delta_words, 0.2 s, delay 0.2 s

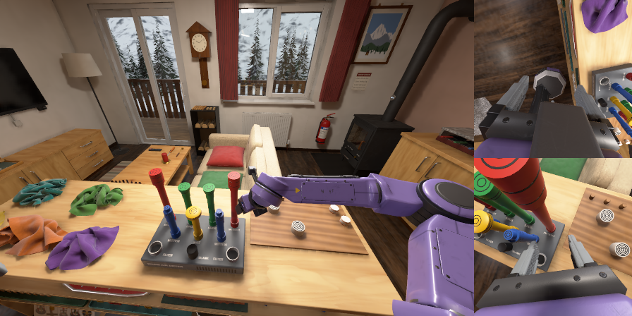R 36 462 390, -23 86 45, 90 1 44, 59. L -534 380 110, 0 100 0, 48 0 88, 94. Base. Camera 711, 0 54 84, 100 0 0

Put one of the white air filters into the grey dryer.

R right 116 down 38 away 39 tipnear 1 cw 8 tipright 1 L right 0 B500500500
